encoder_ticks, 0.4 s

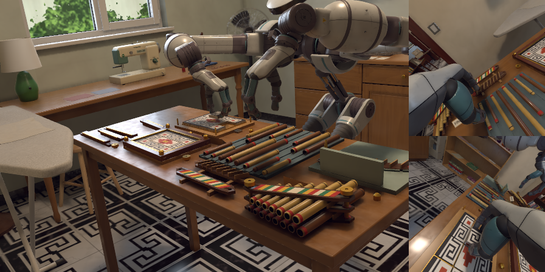R joints 135 32 -94 103 116 -58 -35, 675 73 864, 0 -1 -100, -16 99 -1, 45, tips 22 24 153, 30 90 154, 6 90 154. L joints 149 71 -97 93 83 -67 24, 817 507 977, 0 0 -100, -100 -1 0, 58, tips 22 -19 153, 30 -97 155, 6 -97 155. Torso joints 236. Base. Camera 1543 1336 1265, -50 -81 -31, -82 56 -10
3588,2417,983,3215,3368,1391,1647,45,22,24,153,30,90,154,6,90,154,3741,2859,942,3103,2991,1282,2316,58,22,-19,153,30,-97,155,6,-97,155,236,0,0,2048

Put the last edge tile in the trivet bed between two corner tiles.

3590,2334,974,3185,3328,1434,1723,31,22,35,152,30,84,153,6,86,154,3741,2859,942,3104,2990,1282,2317,58,21,-19,153,30,-97,155,6,-97,155,237,0,0,2048
